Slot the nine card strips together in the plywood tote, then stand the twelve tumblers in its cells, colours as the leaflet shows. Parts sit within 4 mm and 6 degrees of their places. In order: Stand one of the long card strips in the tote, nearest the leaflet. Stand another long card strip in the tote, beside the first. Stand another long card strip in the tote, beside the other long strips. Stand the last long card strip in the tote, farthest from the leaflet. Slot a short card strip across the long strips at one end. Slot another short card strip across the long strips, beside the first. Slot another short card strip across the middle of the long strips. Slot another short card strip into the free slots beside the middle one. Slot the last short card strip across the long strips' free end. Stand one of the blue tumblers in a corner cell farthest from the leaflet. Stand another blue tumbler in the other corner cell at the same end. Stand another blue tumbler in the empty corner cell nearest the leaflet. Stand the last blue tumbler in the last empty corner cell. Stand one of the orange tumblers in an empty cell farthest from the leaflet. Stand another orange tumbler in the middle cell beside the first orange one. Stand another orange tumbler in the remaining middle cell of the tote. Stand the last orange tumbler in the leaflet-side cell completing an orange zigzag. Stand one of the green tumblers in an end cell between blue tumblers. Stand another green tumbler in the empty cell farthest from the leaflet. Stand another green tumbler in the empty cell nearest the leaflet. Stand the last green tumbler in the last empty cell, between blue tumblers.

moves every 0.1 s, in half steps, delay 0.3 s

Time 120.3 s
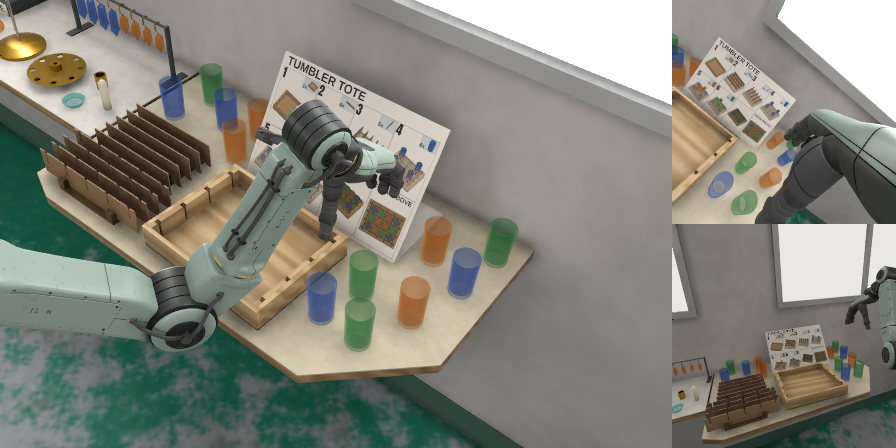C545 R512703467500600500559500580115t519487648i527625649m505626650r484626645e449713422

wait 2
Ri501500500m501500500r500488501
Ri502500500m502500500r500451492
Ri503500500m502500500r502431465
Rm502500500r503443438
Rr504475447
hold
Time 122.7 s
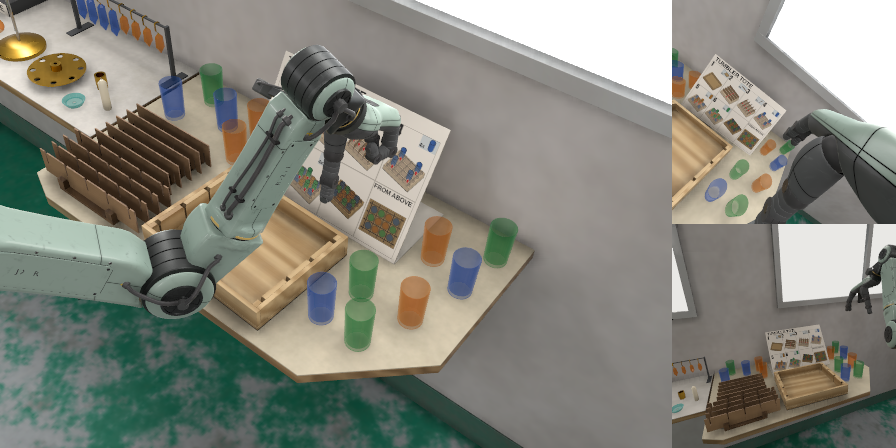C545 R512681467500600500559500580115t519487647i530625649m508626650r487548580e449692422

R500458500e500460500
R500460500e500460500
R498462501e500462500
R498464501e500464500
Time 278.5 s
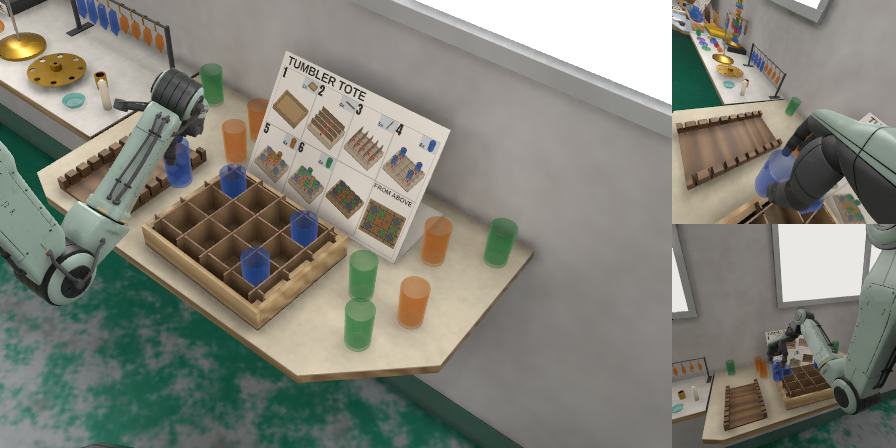C545 R427738539483599502505499600031t520522648i519590650m508554576r487552568e395724449

R506514476496494501500
R502508491
hold
hold
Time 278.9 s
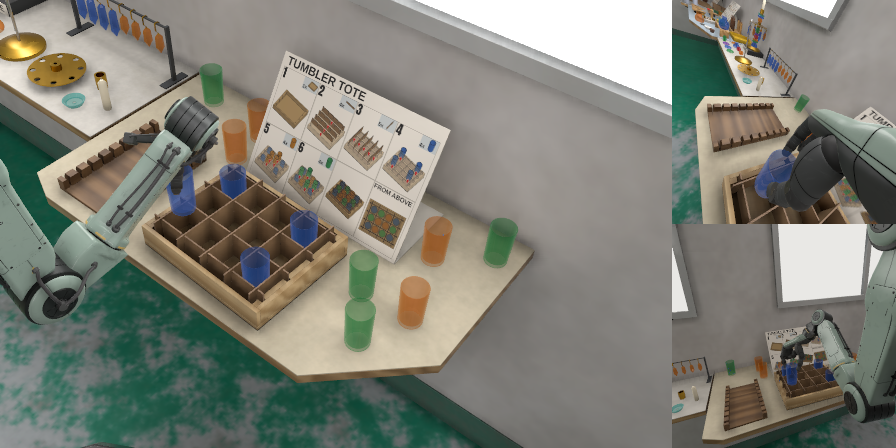C545 R431741522482598500494499600031t520522648i519590650m508554576r487552568e392726441

hold
hold
R502522499
R502544499
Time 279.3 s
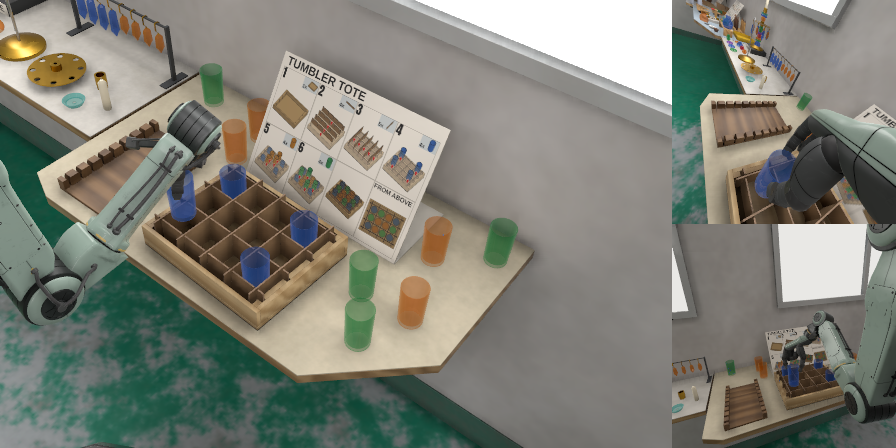C545 R431741522482598499493500600031t520522648i519590650m508554576r487552568e392726442

R499554498
R499554498
R502548499
R502542499
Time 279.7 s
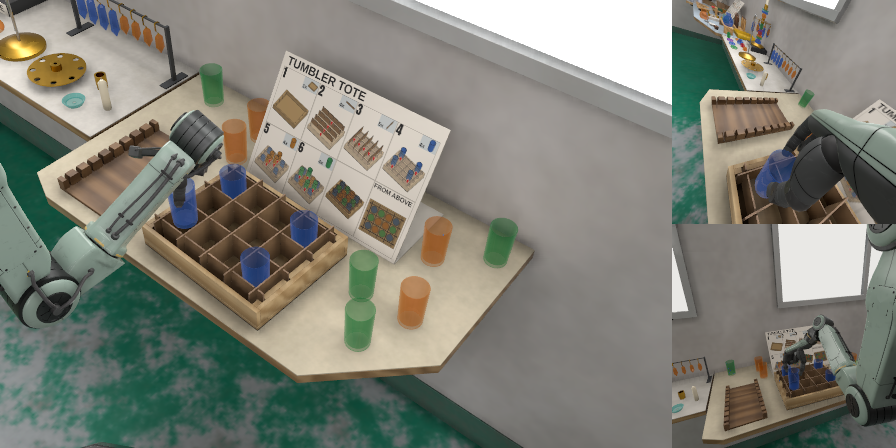C545 R431749522482598498493500600031t520522648i519590650m508554576r487552568e390726439

R500530500
R500518500
R500508500
hold
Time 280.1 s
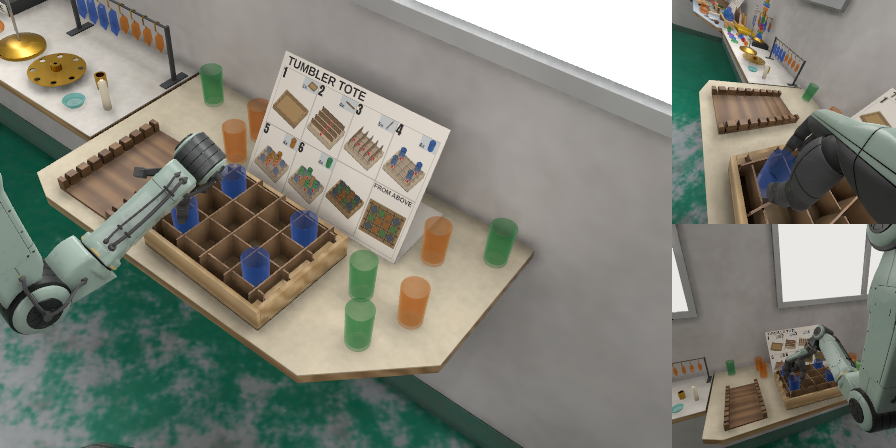C545 R432759522482598498493500600031t520522648i519590650m508554576r487552568e387726437

hold
Rt499512498
Rt499509499i501490499
Rt500503500i501497500
R500504500t501500500i500501500
Rt500499500
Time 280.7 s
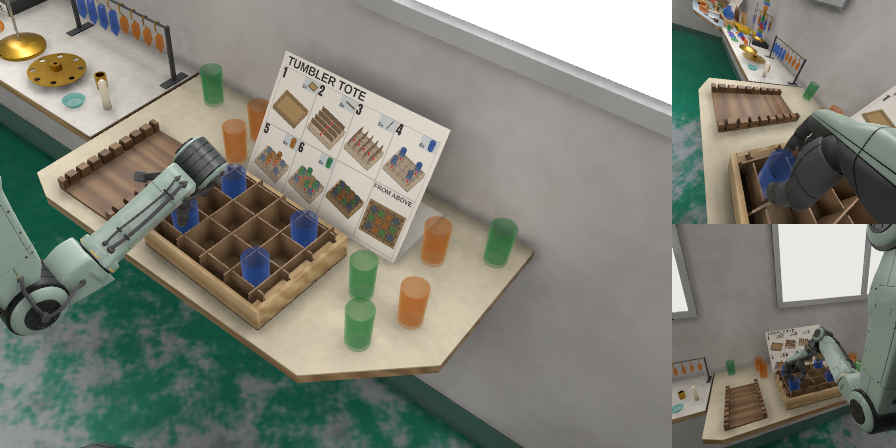C545 R432760522482598499493500600031t520522648i519590650m508554576r487552568e387726437

R500500500t500499500
Rt500499500i500500499
R500492500t500497500i500502500
R502470508499500498500t500493500i500507500m500499504r500499503
R506448521t500491500i500509500m500498508r500499506
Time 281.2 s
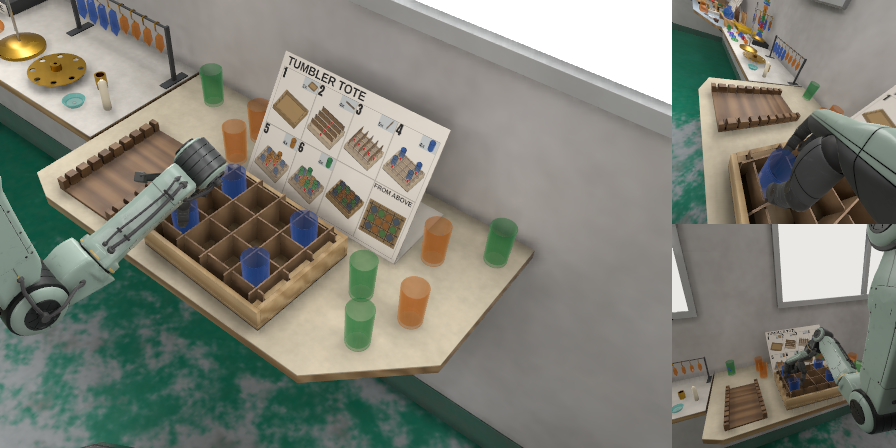C545 R432760522482598499493500600033t520520649i519592650m508554576r487552568e387726437

R513450553501502496500m500498509r500499506
R521468581500502494500i500503500m500500508r500499506
R525482597500502494500r500498505
R526492601500502494500m500501503r500498505
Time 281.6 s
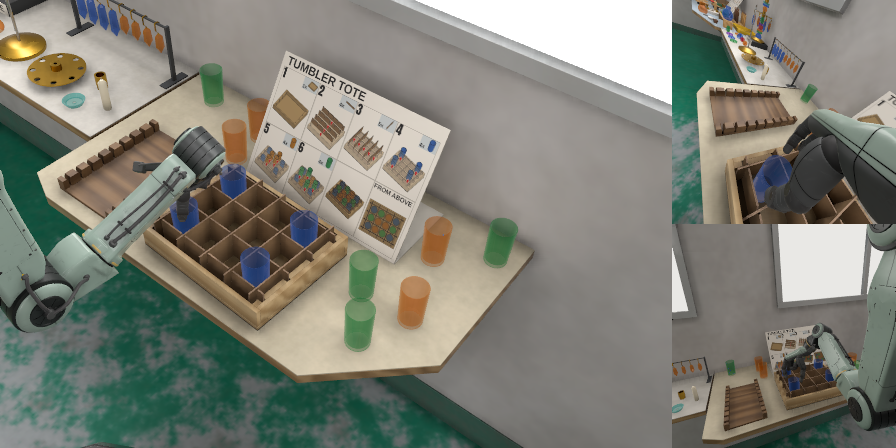C545 R432754524483599499493500600042t520514649i519599650m508552580r487551571e390726439

R526498601502502493500
R526498599504502491500
R526498599504504491500
R526500599502504491500m500500501
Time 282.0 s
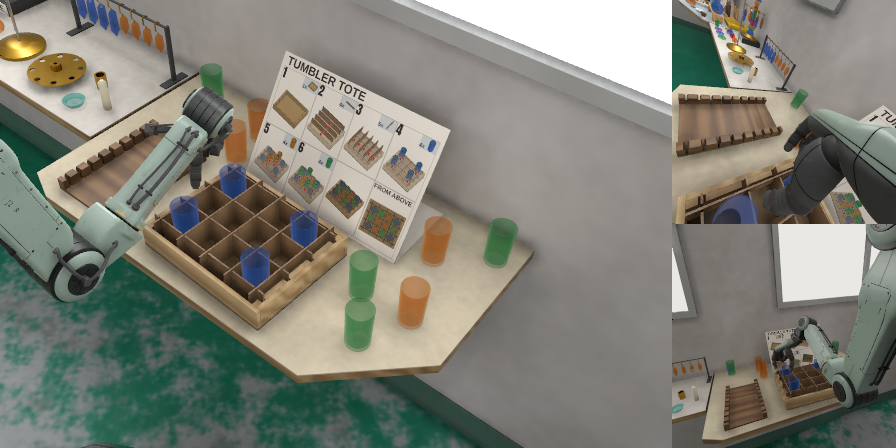C545 R438749544488599498495501600047t520511648i519602650m508552588r487549578e400723453

R526502599502502491500
R526504599504502491500
R525510590504502493500
R520516579502502493500
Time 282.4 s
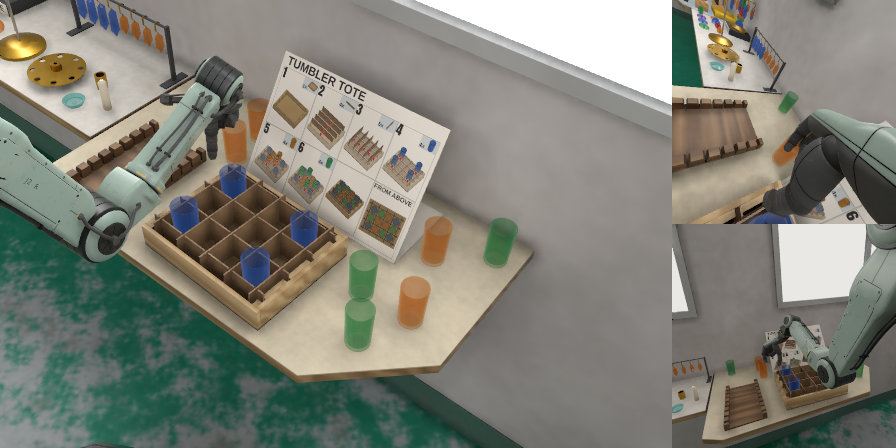C545 R445749569494600498497501600047t520511648i519602650m508552589r487548580e409714473

R515524552502502493500
R507526525
R504518507
hold
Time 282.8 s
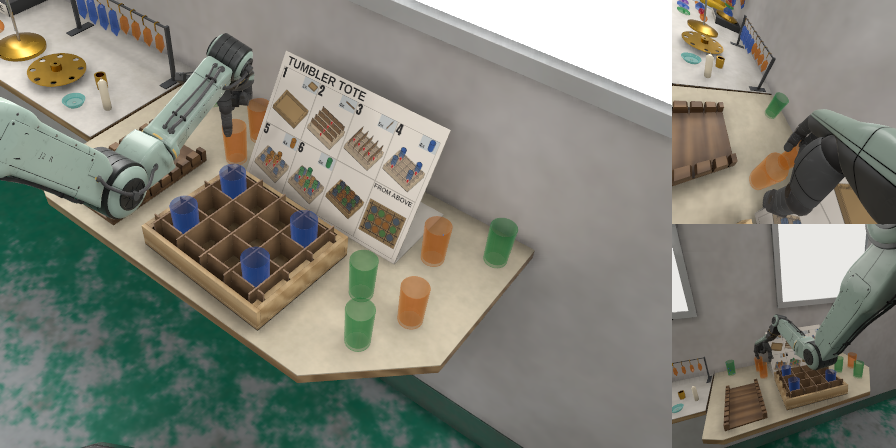C545 R449751586498600498498502600047t520511648i519602650m508552590r487548580e413707484

hold
hold
hold
hold
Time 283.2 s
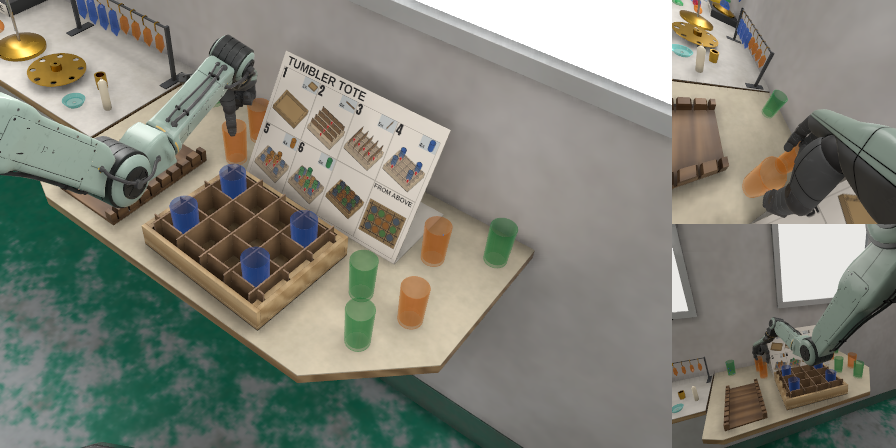C545 R451755590500600500498500600047t520511648i519602650m508552590r487548580e413706486

R499520498t499504500i500496500
R499538496t499506500i500494500
R499538496t500506500i500494500
R500528500t500505500i500495500
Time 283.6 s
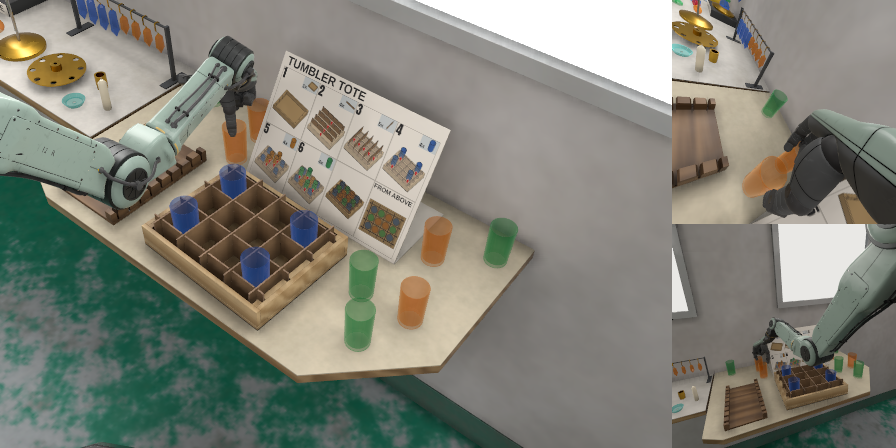C545 R451756590500600500498500600046t520511648i519601650m508552590r487548580e413706486

R499516498t500504500i500495500
Rt500504500i500495500
Rt500504500i500495500
R500500500t500504500i500499500
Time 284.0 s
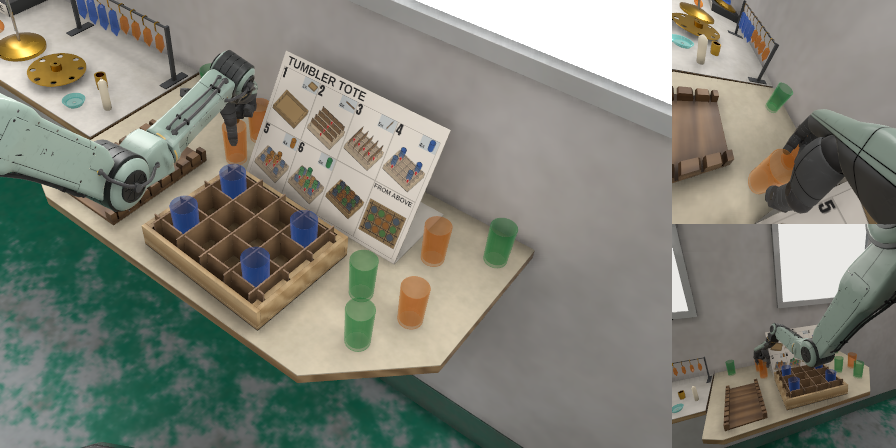C545 R450763589500600500498500600035t519518649i519593650m508552590r487548580e413706485

Rt501501500i501498500
Rt501506499i501493499m500500497r500500498
Rt501510498i502487498m500499496r500500496
Rt500511498m500500496
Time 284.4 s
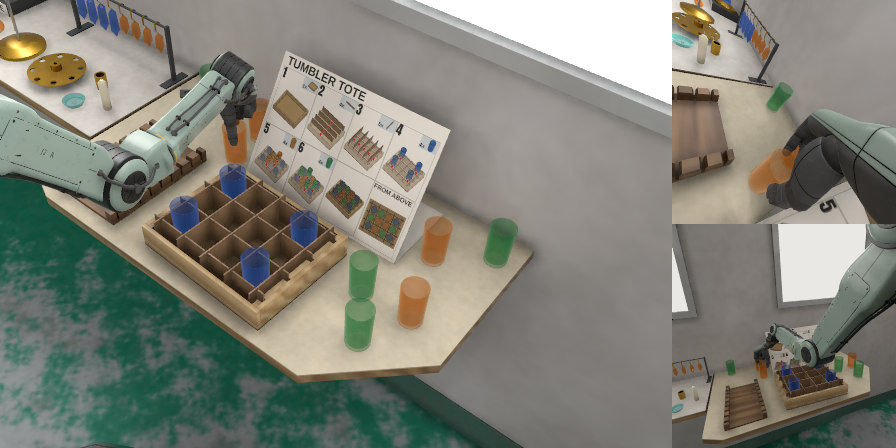C545 R450763589500600500498500600032t519521649i519592650m508552590r487548580e413707485

Rt500512498i501487498m500500496r500500496
Rm500500496r500500497
Rt501512499m500500496r500500497
R500494500m500500496r500501497
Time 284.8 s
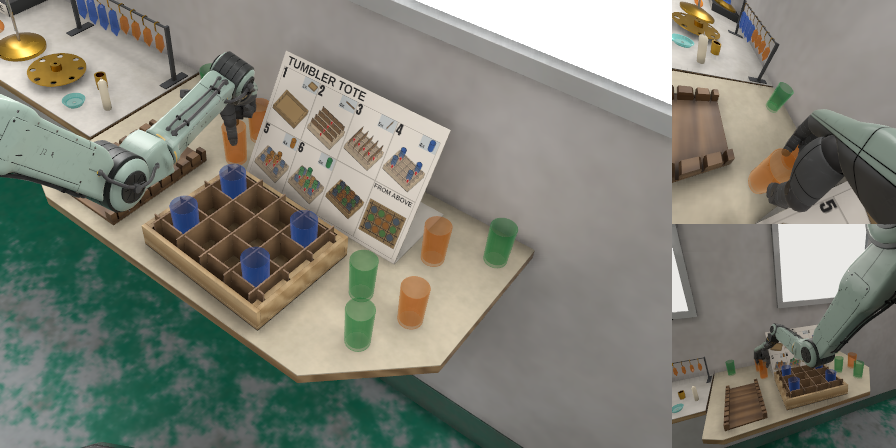C545 R450763589500600500498500600030t519522648i520590650m508552585r487548576e413707485

R500466500
R500436500m500500496r500501497
R500412500
R499400498m500501498r500501497
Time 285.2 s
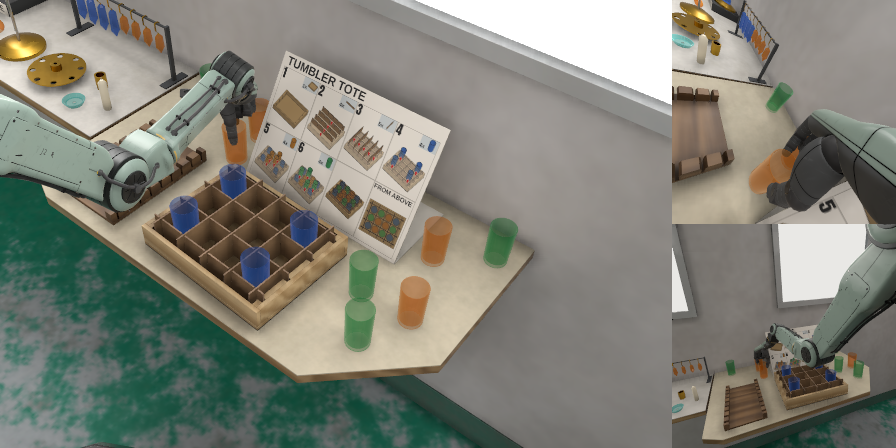C545 R450762589500600500498500600030t519521649i519589649m508552580r487549572e413707485

R498400486
R498410469
R497434438m500501499r500501499
R494458412
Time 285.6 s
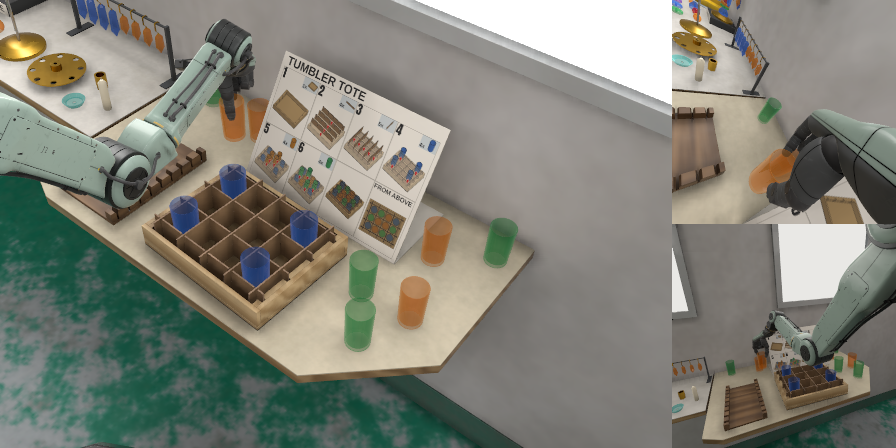C545 R450740588501600500498500600031t519521649i519589649m508553577r487550568e414705486

R493480400499498502500
R492492398
R492500396498496501500
R492502398
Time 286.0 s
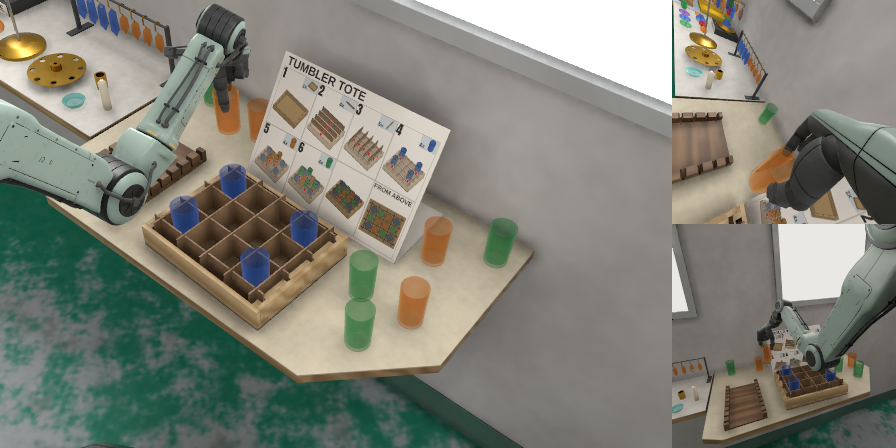C545 R449729571500600501498499600031t519521649i519589649m508554576r487551567e412712477

R492500398
R492500396496498501500
R494502396
R494504396
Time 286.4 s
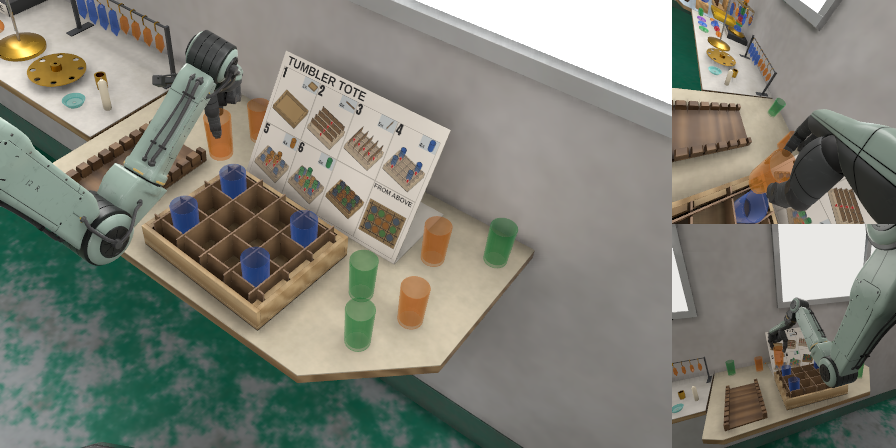C545 R447729551501600501496499600031t519521649i519589649m508554576r487551567e408717466

R492510396499496502500
R491518401
R493536417496498501500
R496550435
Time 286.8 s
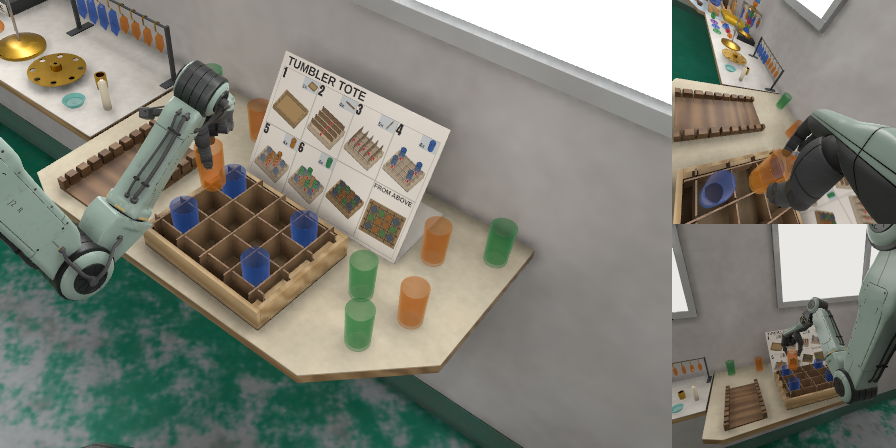C545 R445730525500600502495498600031t519521649i519589649m508554576r487551567e400724448

R498548463
R499538488
R499522498
hold
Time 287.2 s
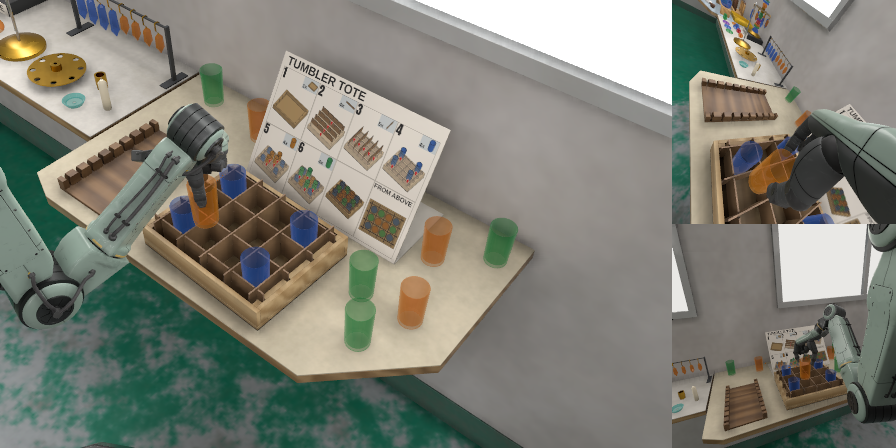C545 R444739511500600501494499600031t519521649i519589649m508554576r487551567e391726439

hold
hold
hold
R500522500
